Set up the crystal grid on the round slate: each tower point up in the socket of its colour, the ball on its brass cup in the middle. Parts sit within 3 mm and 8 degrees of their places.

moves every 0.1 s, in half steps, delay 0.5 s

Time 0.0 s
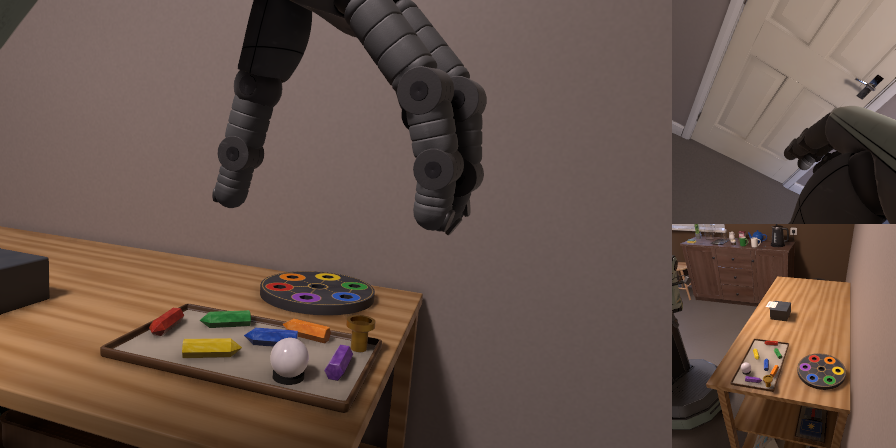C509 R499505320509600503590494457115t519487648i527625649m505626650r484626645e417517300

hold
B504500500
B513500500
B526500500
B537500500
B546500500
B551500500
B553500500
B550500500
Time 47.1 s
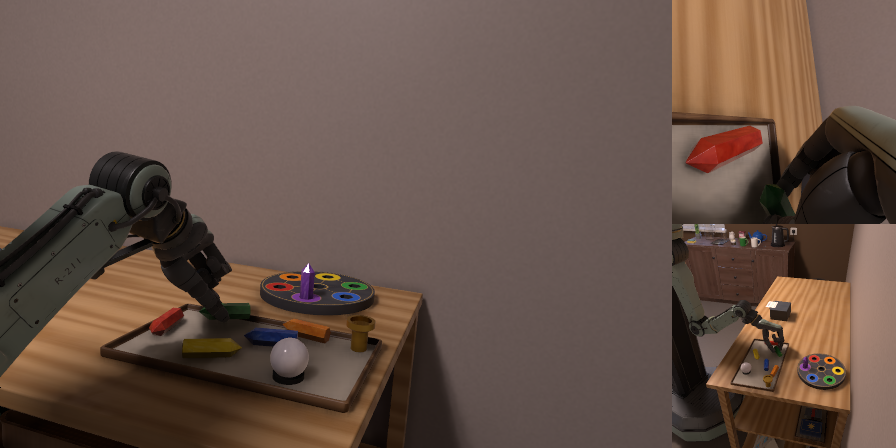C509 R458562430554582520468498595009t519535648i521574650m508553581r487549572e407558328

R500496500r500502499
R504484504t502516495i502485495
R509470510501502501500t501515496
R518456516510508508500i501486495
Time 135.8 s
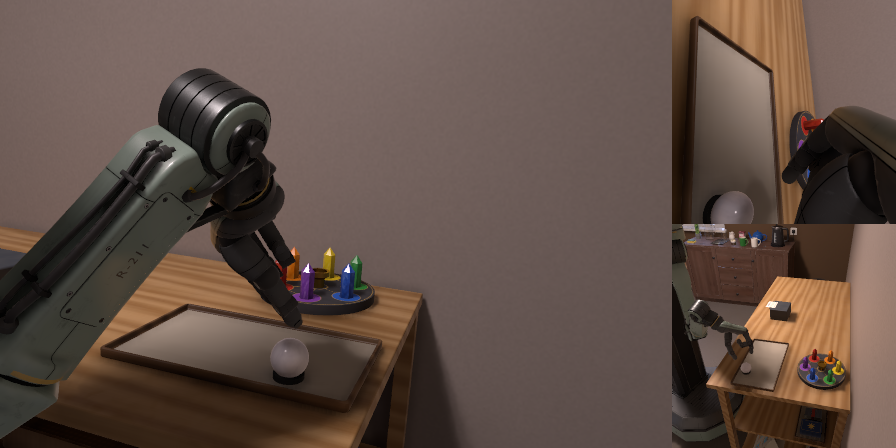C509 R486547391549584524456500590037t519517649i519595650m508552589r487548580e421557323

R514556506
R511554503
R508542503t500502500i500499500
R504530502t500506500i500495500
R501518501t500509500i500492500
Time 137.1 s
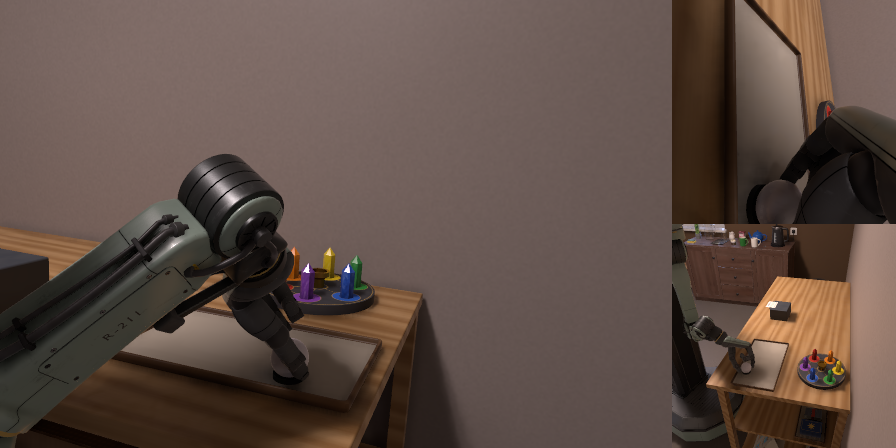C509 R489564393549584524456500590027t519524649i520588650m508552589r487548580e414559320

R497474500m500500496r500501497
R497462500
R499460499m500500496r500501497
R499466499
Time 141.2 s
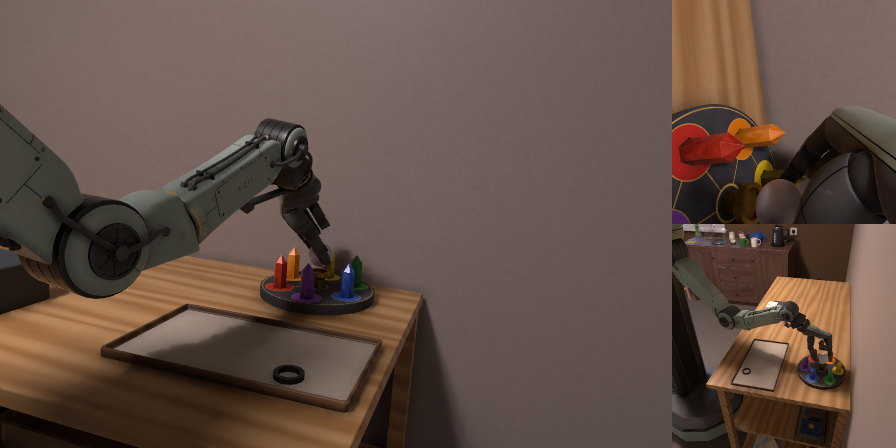C509 R495552480553584515473500596026t520526648i520587650m508554576r487551568e436530374

hold
hold
R500500500
Rt500510498i501489498
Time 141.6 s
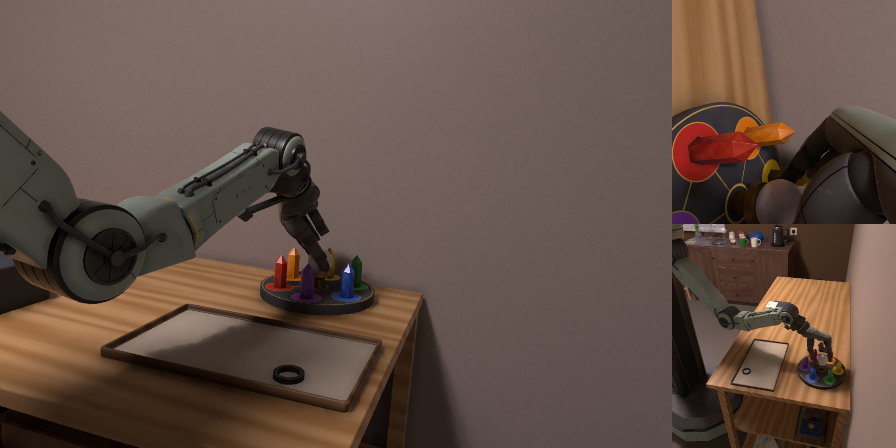C509 R495555480553584515473500596026t520526648i520587650m508554576r487551568e436530374

Rt500503500i500496500
Rt500499500i500501500
hold
Ri500501500
Rt500499500i500501500
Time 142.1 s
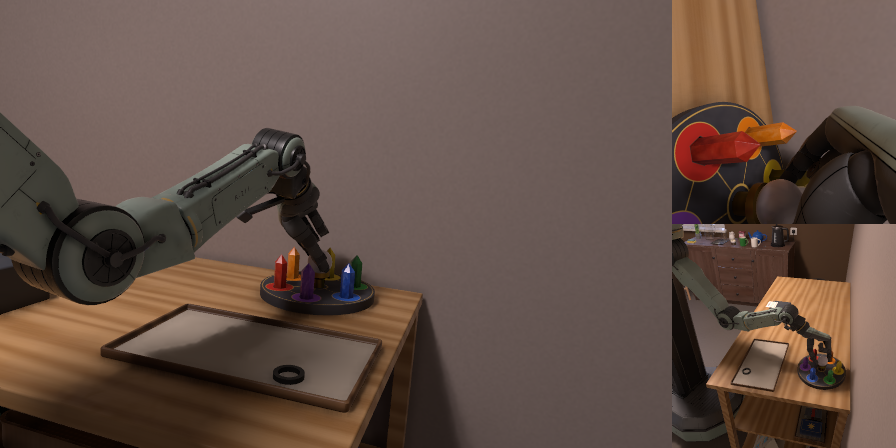C509 R495555480553584515473500596027t520525649i519588650m508554576r487551568e436531373

Rt500497500i500503500
Rt500492500i500507500m500499504r500499503
Rt500491500i500508500m500498508r500498507
Rm500498509r500498509
Ri500502500m500499509r500498508
Rm500500506r500499505
Rr500500503
Rm500501502
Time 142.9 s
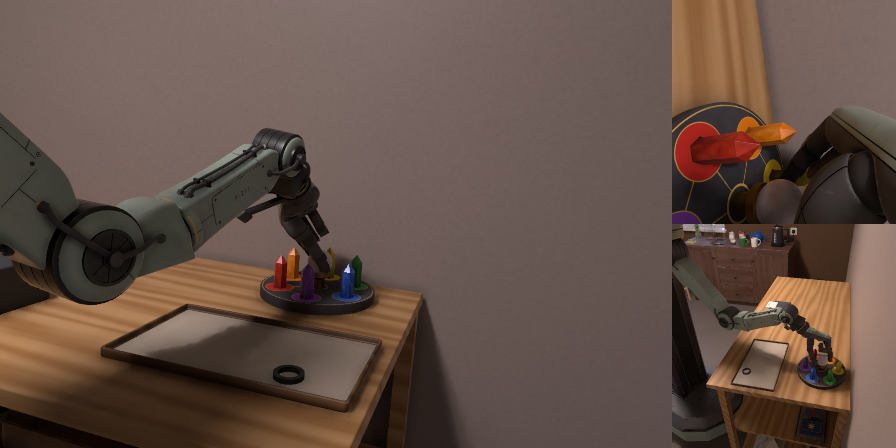C509 R495555480553584515473500596035t520519649i519594650m508554578r487551569e436531373

Rr500500501
Rm500500501
R500498500
R499490499
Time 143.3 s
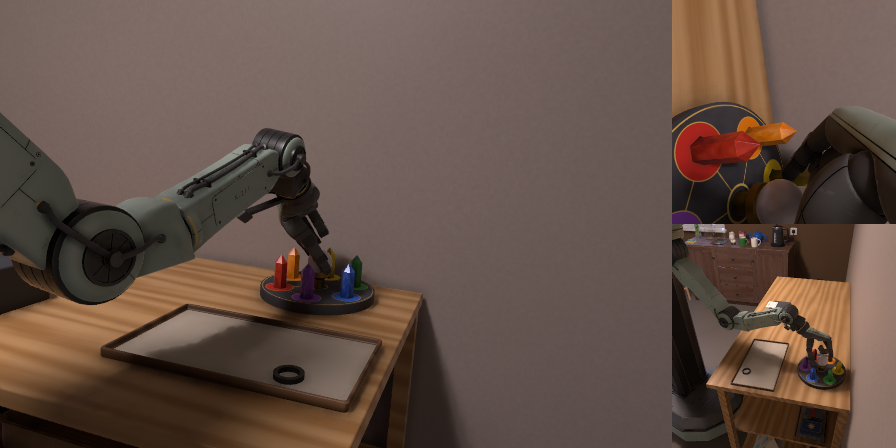C509 R495555480553584515473500596041t520514649i519598650m508552588r487548578e436531373

R496476498
R487456498
R479438497
R468426494
R461420492
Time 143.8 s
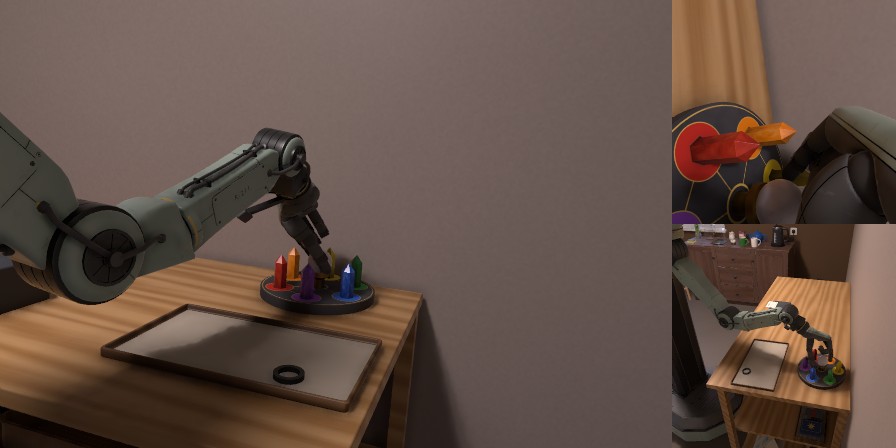C509 R495553480553584515473500596042t520514649i519598650m508552590r487548580e436531374

R452422492
R444424491
R438432491
R435440491
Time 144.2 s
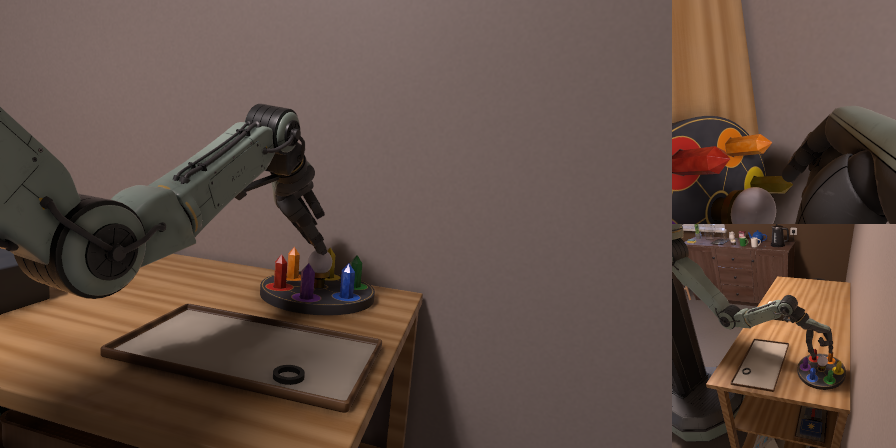C509 R490541479553583515473500596042t520514649i519598650m508552590r487548580e435529376

R441452491499500501500
R452464495
R468476497
R480486499
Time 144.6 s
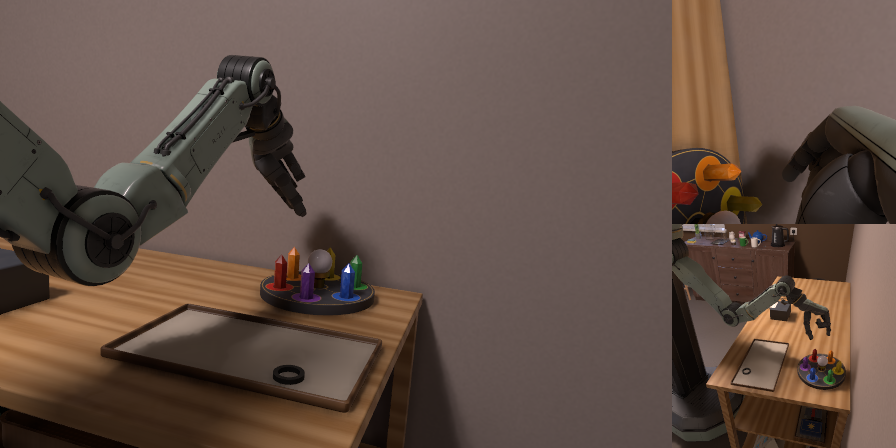C509 R478525477553583515473500596042t520514649i519598650m508552590r487548580e431527380

R490496498
hold
R500500500
hold
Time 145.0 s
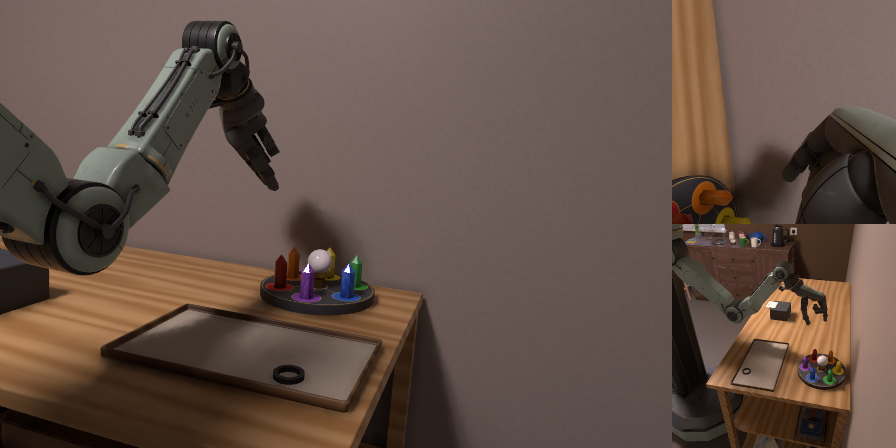C509 R468516476553584515473500596042t520514649i519598650m508552590r487548580e427526382

R503500500t500502500i500499500
R514506504t500506500i500495500
R531512507501504501500t500509500i500492500
R555522513501514504500t499511500i500489500
R573530518500524506500t499511500i500489500
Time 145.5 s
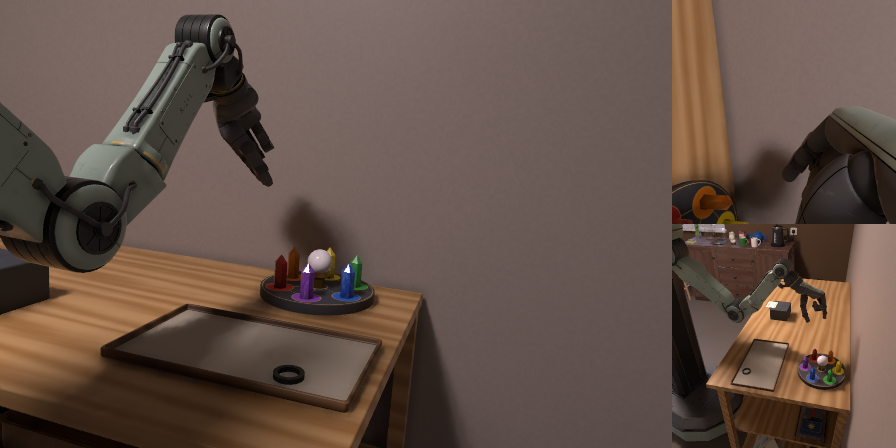C509 R466515476553584515473500596042t520514649i519598650m508552590r487548580e427526383

R580532520500532506500t500502500i500496499
R578530521501534507500t500498500i500498500
R577532520503536506500t500499500i500498500
R576534518503536506500t501500500i500501500
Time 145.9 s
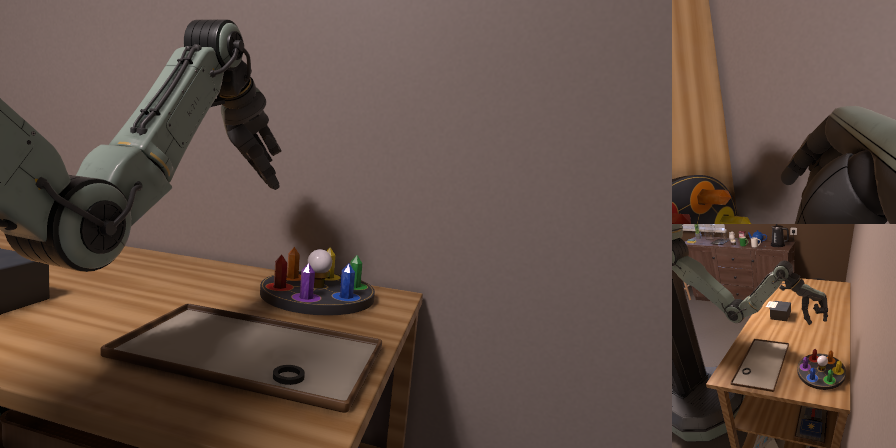C509 R473518477552585512478499597030t520522649i520590650m508552590r487548580e429525383

R573538518503536506500t501506499i501494499m500500499r500500499
R573542518503536506500t500501500i500498500m500501500r500500501
R566550516503530506500i499500500r500500501
R557556516501526504500t500504499i500496499m500500499r500500499
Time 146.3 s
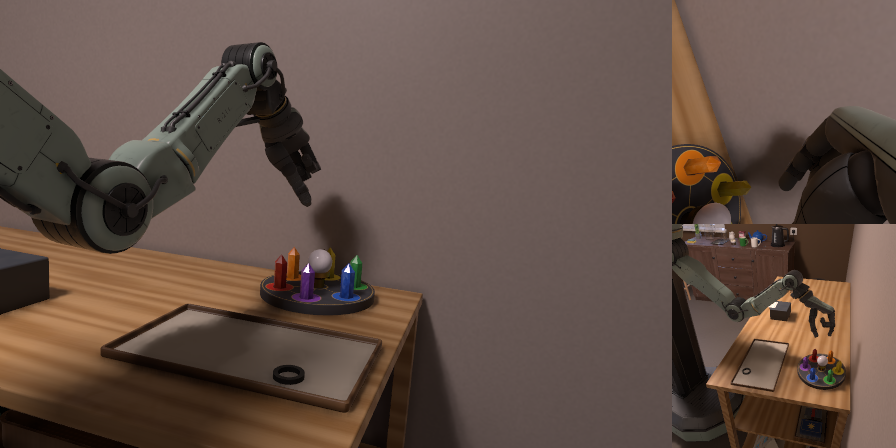C509 R491526481548587499503499600025t519525649i520585650m508552590r487548580e435519386

R545558511501518501500t500501500i499500500m500500501r500500499
R531556507t500502500i500498500m500499500
R517548504t500505499i501495499m500500498r500500498
R507530502t500500501i500501500m500500499r500500499
